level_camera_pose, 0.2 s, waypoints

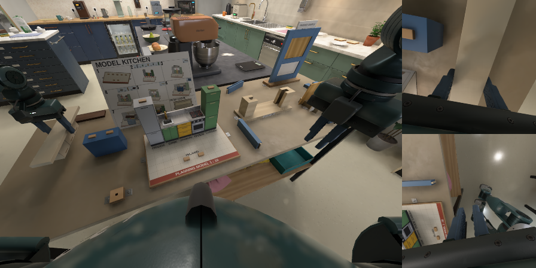R 265 234 201, 0 100 1, 49 1 -87, 16. L -530 367 355, -1 100 0, -95 -1 -30, 52. Base. Head 0 47. Camera 466, 0 73 68, 100 0 0
R566558300500600501549501413016 L367592339499600500405499470052 B500500500 E500500

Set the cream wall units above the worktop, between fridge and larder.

L375579340499600500402499479042
